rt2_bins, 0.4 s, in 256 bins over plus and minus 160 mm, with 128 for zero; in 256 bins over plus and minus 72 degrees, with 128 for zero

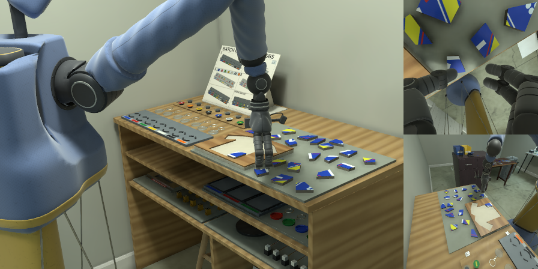R 335 -652 920, -12 -4 -99, -90 -42 12, 51, tips 0 -37 164, 15 37 165, -15 37 165. Base. Camera -1140 -1144 1579, 85 40 -33, 41 -91 -7

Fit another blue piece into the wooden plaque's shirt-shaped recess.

0 135 131 134 128 126 87 173 128 128 123 128 123 117 128 123 117 128 128 128
